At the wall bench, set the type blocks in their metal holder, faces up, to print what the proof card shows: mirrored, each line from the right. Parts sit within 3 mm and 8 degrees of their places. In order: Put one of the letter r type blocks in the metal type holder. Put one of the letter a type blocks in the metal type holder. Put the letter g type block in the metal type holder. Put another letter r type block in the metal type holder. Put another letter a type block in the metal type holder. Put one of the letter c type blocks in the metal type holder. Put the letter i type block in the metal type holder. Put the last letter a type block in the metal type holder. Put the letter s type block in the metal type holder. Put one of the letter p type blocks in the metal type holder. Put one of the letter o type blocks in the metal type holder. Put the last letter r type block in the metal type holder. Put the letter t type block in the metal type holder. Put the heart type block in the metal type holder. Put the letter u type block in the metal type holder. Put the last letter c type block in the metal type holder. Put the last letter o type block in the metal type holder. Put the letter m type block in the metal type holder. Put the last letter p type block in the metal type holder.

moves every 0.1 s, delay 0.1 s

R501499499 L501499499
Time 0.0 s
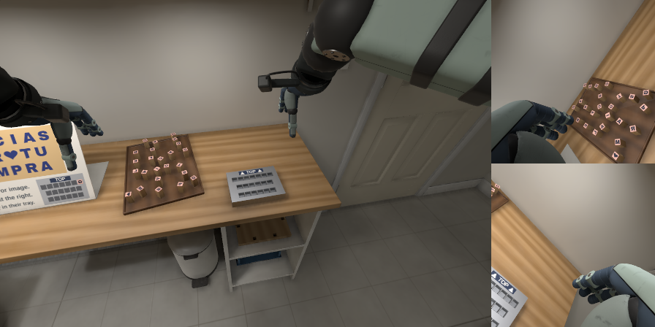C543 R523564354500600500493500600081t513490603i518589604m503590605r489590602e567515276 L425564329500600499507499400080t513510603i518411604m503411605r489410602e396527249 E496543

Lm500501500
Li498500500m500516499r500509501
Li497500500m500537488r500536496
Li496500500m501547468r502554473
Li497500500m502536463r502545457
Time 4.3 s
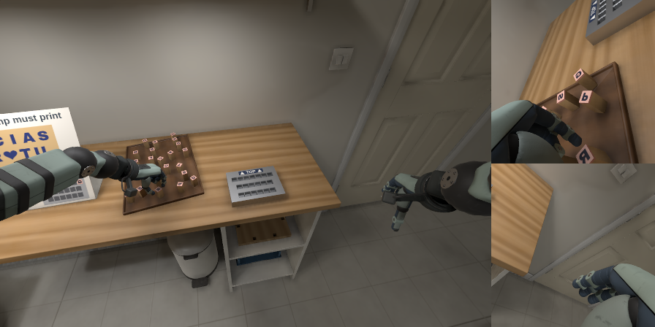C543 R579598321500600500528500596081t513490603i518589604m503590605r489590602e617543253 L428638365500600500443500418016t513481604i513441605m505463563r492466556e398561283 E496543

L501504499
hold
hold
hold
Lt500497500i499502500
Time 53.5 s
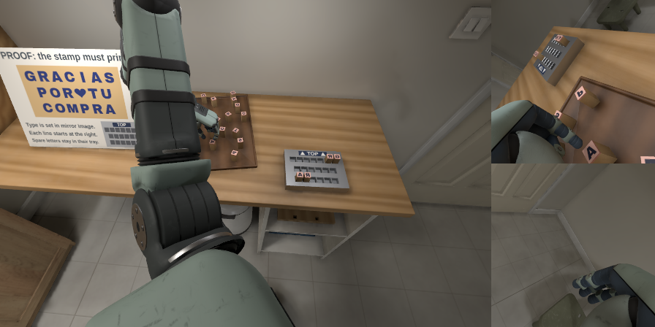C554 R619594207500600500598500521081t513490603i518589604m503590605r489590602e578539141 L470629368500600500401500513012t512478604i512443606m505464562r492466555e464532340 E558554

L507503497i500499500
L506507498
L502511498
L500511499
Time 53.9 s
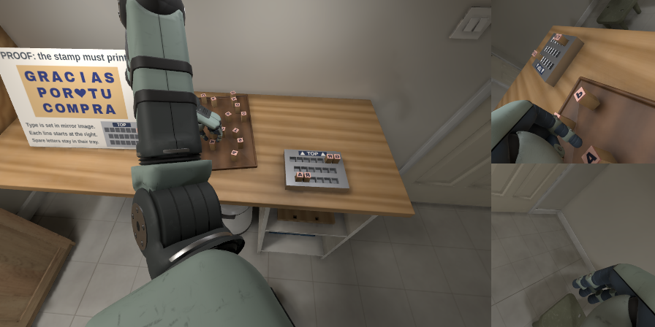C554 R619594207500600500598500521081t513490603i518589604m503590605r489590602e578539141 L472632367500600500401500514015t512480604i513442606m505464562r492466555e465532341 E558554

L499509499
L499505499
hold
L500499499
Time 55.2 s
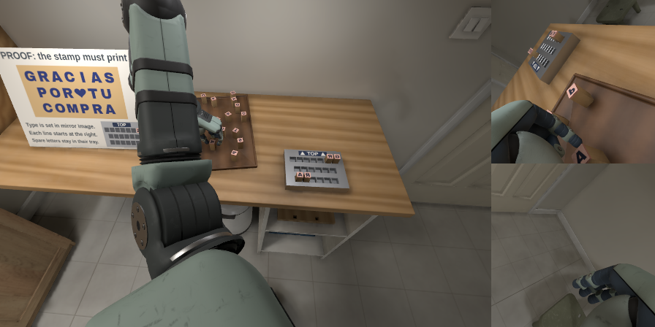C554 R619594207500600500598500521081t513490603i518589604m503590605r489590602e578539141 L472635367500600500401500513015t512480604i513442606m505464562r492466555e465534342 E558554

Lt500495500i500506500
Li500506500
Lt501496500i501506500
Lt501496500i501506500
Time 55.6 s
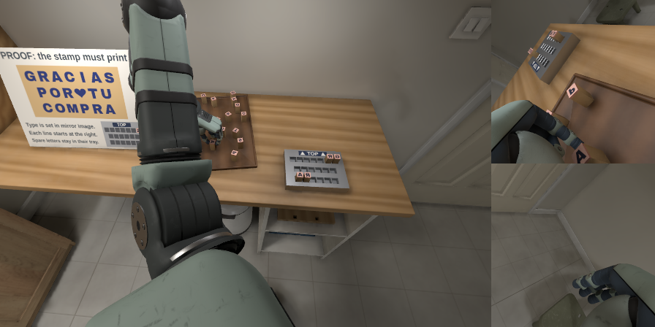C554 R619594207500600500598500521081t513490603i518589604m503590605r489590602e578539141 L472635367500600500401500513008t512476604i513447606m505464562r492466555e465534342 E558554

Lt501500500i500503499
Lt501495499i501507498
Lt501489497i502511496m500500498r500500498
Lt501485495i502513495m500500497
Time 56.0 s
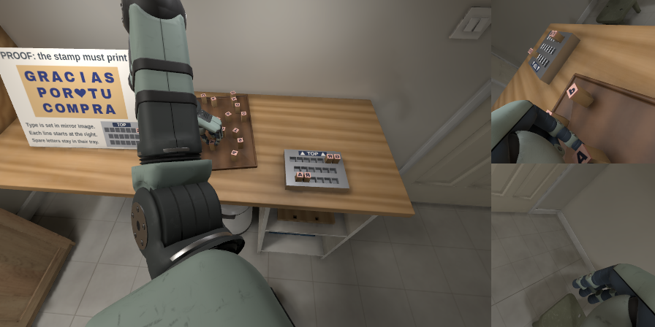C554 R619594207500600500598500521081t513490603i518589604m503590605r489590602e578539141 L472635367500600500401500513006t513476605i513450606m505464562r492466555e465534342 E558554

Lr500500497
L500495499t501485495i502514495m500500497
L500487499r500500498
L500476499m500500497r500500498
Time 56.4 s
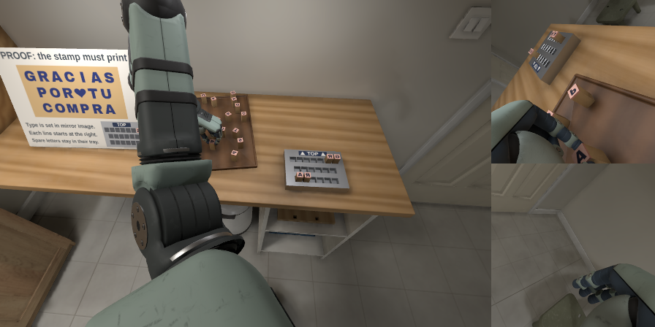C554 R619594207500600500598500521081t513490603i518589604m503590605r489590602e578539141 L472633367500600500401500513005t513474604i513450605m505464559r492466552e465534341 E558554

L499467499t501486496r500500498
L502467503
L508474510499498500500m500500497r500500498
L518483520499496500500
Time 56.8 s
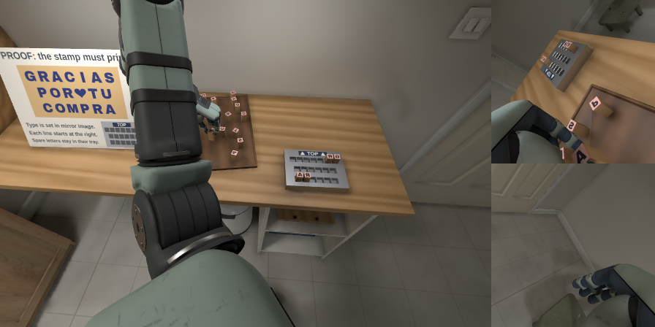C554 R619594207500600500598500521081t513490603i518589604m503590605r489590602e578539141 L474620369499600500401499512005t512474604i513450606m505463556r492466550e466526337 E558554

L527492530500494500500
L536498537500491500500m500499498r500499499
L544500539500488499500
L550499537501486499500
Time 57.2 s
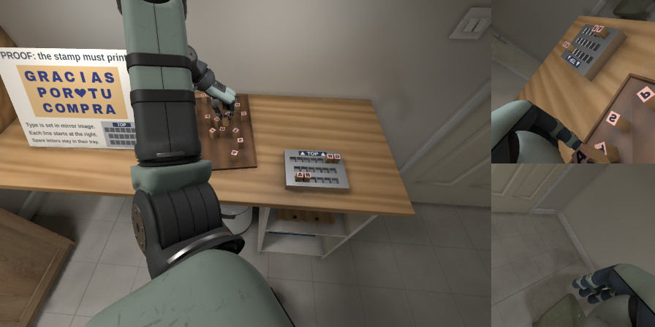C554 R619594207500600500598500521081t513490603i518589604m503590605r489590602e578539141 L488619384500600499400500500005t512474604i513450606m505463553r492466548e468529338 E558554

L554499532501483500500
L558498525501480500500r500499499
L560499517501478499500
L559499509501476499500
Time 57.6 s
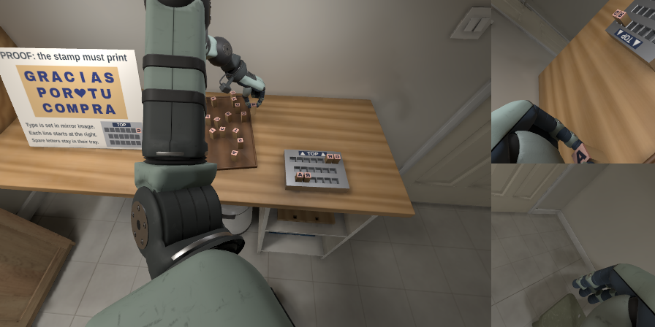C554 R619594207500600500598500521081t513490603i518589604m503590605r489590602e578539141 L511618395500600499404500473005t512474604i513450606m505462553r492465547e479529339 E558554

L558499501500475500500
L556499493500474500500
L553499486501473500500
L549499479501472500500
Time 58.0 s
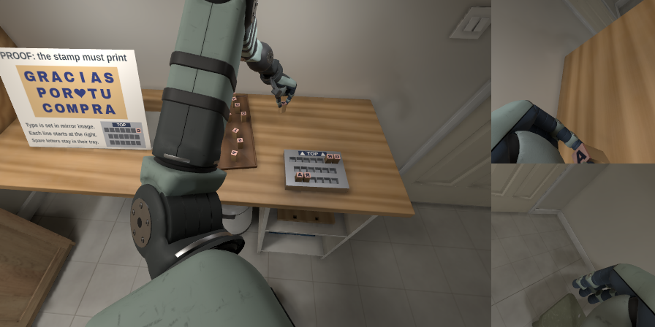C554 R618594207500600500598500521081t513490603i518589604m503590605r489590602e578539140 L532619395500600499417499444005t512474604i513450606m505462553r492464547e492526334 E558554

L545499472501472500500
L539500466500472499500
L533500461500472499500
L527499455500473500500
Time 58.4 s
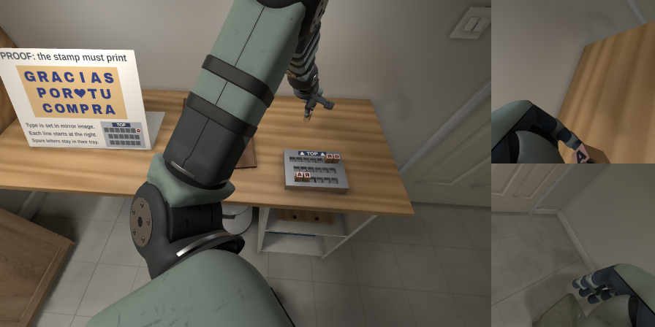C554 R618594207500600500598500521081t513490603i518589604m503590605r489590602e577539141 L552619381501600499451500413005t512474604i513450606m505462553r492464547e513521316 E558554

L520499450500473500500
L511499449500475500500
L502500452500478500500
L496503460500483500500e509498472
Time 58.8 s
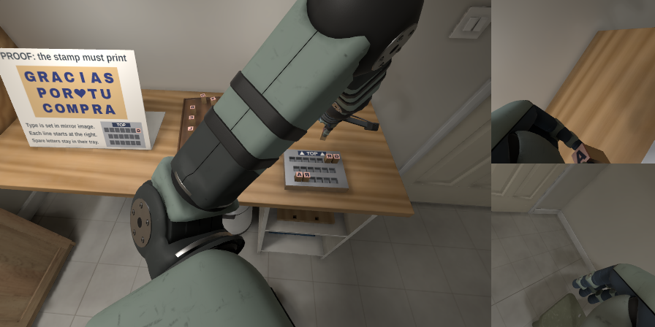C554 R618594207500600500598500521081t513490603i518589604m503590605r489590602e577539141 L558618363500600500480500402005t512474604i513450606m505462553r492464547e521519302 E558554

L494509472500489500500e504500490
L495510484499494500500e502502501
L497506494499497500500
hold
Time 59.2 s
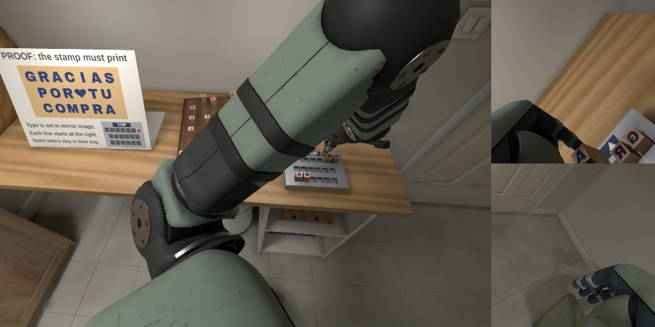C554 R618594207500600500598500521081t513490603i518589604m503590605r489590602e577539141 L557621353500600500495500400005t512474604i513450606m505462553r492464547e524519295 E558554

hold
hold
L499504500501499500500
L499509501502498500500
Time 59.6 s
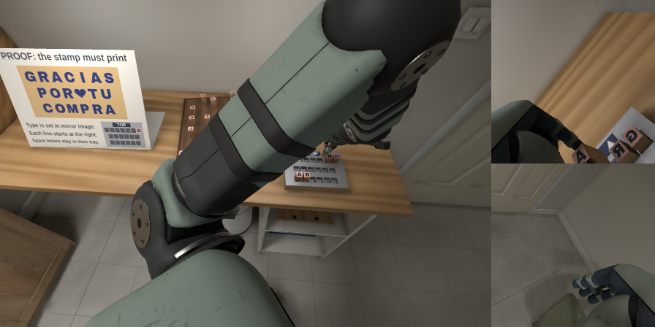C554 R618594207500600500598500521081t513490603i518589604m503590605r489590602e577539141 L557622353500600501496501400005t512474604i513450606m505462553r492464547e525519295 E558554

L499514501
L499516500
L498515500
L498512500
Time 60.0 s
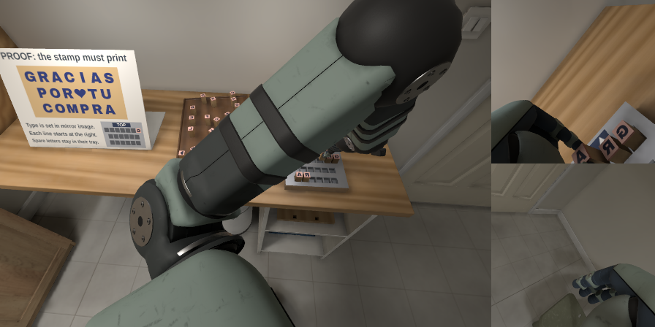C554 R618594207500600500598500521081t513490603i518589604m503590605r489590602e577539141 L557628353500600502497502400005t512474604i513450606m505462553r492464547e527523296 E558554

L498509500
L498508500
L499506500
L499505500
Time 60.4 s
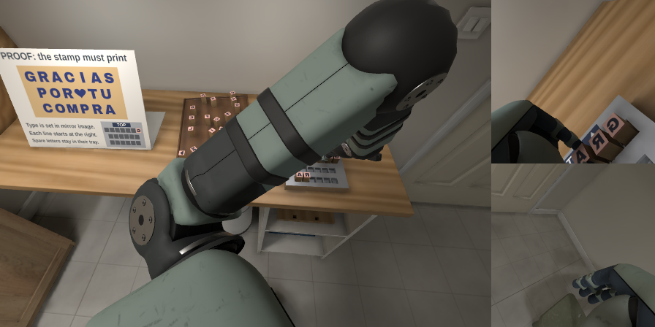C554 R618594207500600500598500521081t513490603i518589604m503590605r489590602e577539141 L557631353500600502497502400005t512474604i513450606m505462553r492464547e530525297 E558554

L499503500
hold
hold
hold
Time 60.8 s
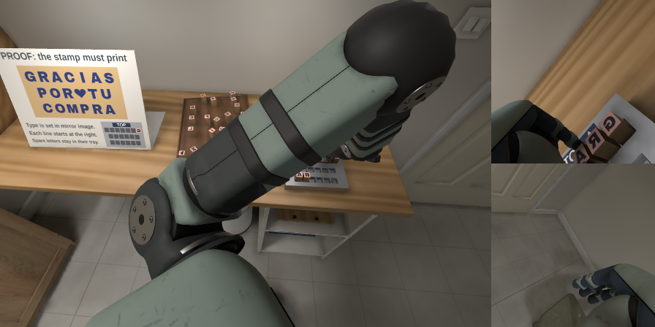C554 R618594207500600500598500521081t513490603i518589604m503590605r489590602e577539141 L557632353500600502497502400005t512474604i513450606m505462553r492464547e530526297 E558554

hold
L498501501
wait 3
Lt502489497i502511496
Lt501496499i501504499
Lt500501500i500499500
hold
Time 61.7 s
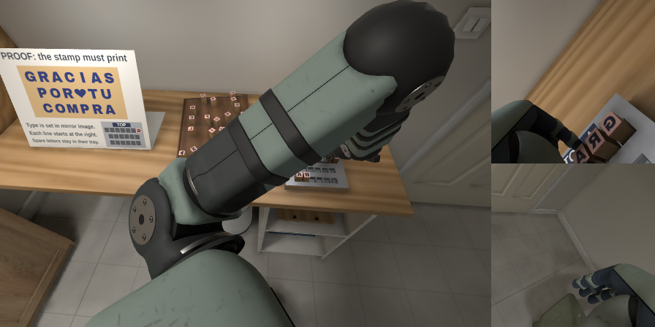C554 R618594207500600500598500521081t513490603i518589604m503590605r489590602e577539141 L557633353500600502497502400006t513475604i513450606m505462553r492464547e530526298 E558554

Lt500501500i500499500
Li500499500
Lt500503500i500497500
Lt500504500i499496500
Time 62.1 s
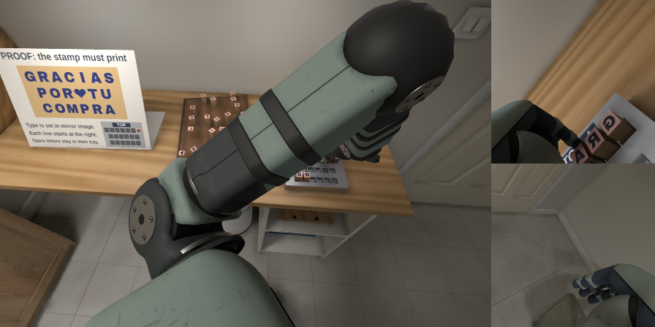C554 R618594207500600500598500521081t513490603i518589604m503590605r489590602e577539141 L557633353500600502497502400009t512477604i513448606m505462553r492464547e530527298 E558554

Lt500503500m500500501r500500501
Lt500501500i499497500m500501504r500501504
Lt500499500
L499499500t500498500m500501506r500501505
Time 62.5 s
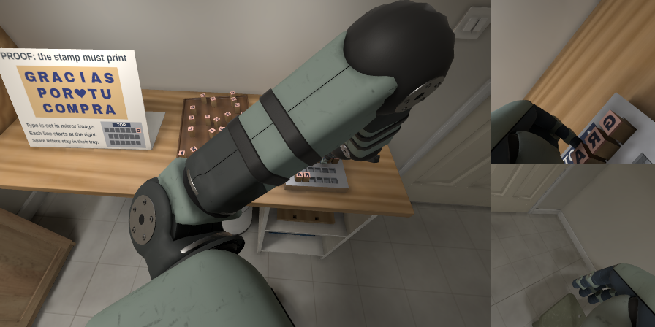C554 R618594207500600500598500521081t513490603i518589604m503590605r489590602e577539141 L557633353500600502497502400014t512480604i512444606m505463554r492465548e530527298 E558554

L499497499r500501504
L498492499t500499500r500501504
L498487500m500499503
L498481500m500500502
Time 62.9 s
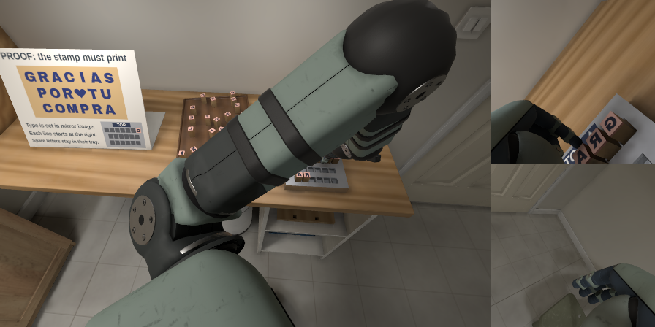C554 R618594207500600500598500521081t513490603i518589604m503590605r489590602e577539141 L557631353500600502497502400012t512478604i512443606m506464559r492466554e530526297 E558554

L497477501
L492480506500503500500m500500502
L484486512500508500500
L473493521500513500500
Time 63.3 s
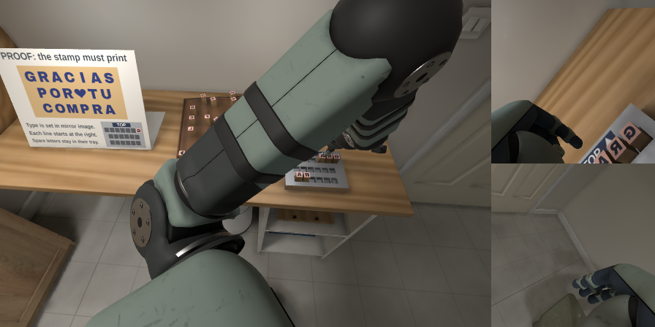C554 R618594207500600500598500521081t513490603i518589604m503590605r489590602e577539141 L555623354500600502495502400012t512478604i512443606m506464561r492467555e525520295 E558554

L464498529499517500500
L455500534499520500500
L450500536500521500500
L446500536500520500500
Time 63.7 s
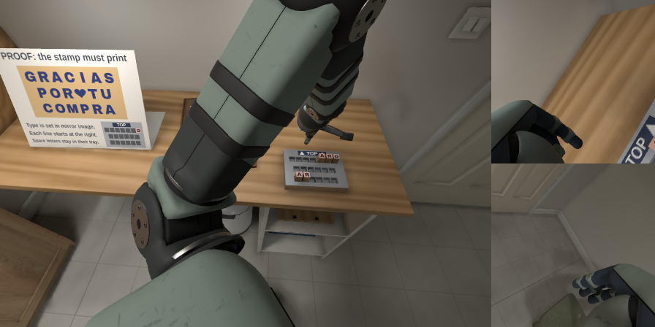C554 R618594207500600500598500521081t513490603i518589604m503590605r489590602e577539141 L539622366500600501469501405012t512478604i512443606m506464563r492467555e507514312 E558554

L445500535500519500500
L444501534500516500500
L442501531500514500500
L441502528500511501500e470511519
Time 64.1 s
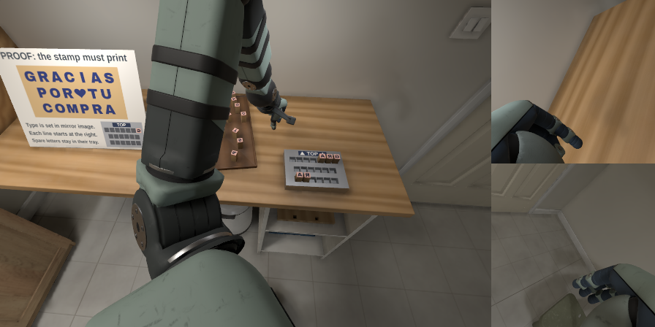C554 R619594207500600500598500521081t513490603i518589604m503590605r489590602e578539141 L517622380501600500446500416012t512478604i512443606m506464563r492467555e483516326 E558554

L440503525500509501500e485512516
L439503521500506501500e489514516
L439504516500504500500e481515516
L443506511500502500500e477515514
